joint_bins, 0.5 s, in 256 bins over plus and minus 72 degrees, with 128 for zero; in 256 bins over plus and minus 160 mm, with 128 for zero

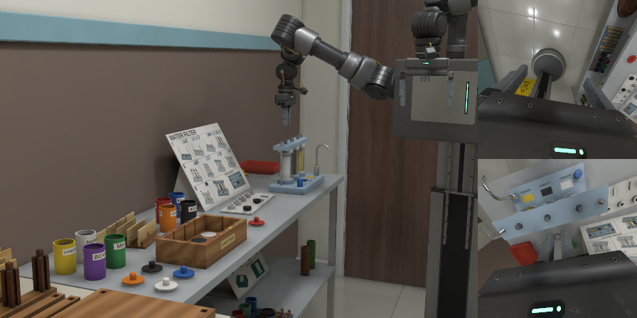R joints 131 41 72 116 67 22 -1, 84 -669 268, 0 0 -100, 96 26 0, 14. L joints 142 10 -116 105 -61 45 -160, 452 81 407, 0 0 -100, 26 -97 0, 110. Torso joints 804. Base. Camera 1994 758 528, -74 -65 -17, -66 75 0

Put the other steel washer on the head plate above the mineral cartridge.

147 153 101 114 133 128 112 0 128 128 128 128 128 128 128 255 128 128 128 128
